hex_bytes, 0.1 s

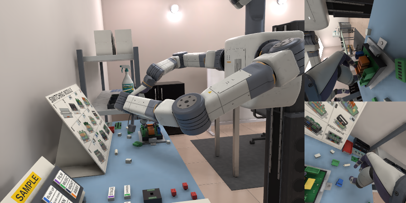R -92 252 1154, 0 100 0, -99 0 15, 18, tips 15 24 124, 15 70 125, 6 43 74, -10 40 66, -22 39 60. L -25 293 1019, -8 65 76, -100 0 -10, 11, tips 15 -27 124, 15 -63 126, 7 -45 63, -10 -43 57, -22 -41 51. Base. Camera 351, -1 18 98, 100 6 0

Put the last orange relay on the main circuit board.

800800800800800800D1F80080080080080080080080080080080080080080080080B7FD810800800800FFF800800800800800800800800800800800800800800800800800800
